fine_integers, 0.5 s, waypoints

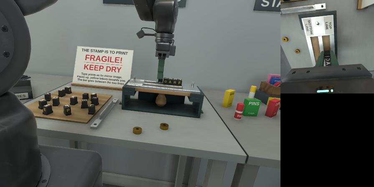R 575 -226 119, 0 0 -100, 100 -3 0, 18. Base. Camera -85 -207 251, 95 8 -31, 10 -99 6
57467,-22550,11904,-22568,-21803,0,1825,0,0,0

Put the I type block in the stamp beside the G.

57448,-22744,10488,-22574,-21805,-10,1126,-1,28,0
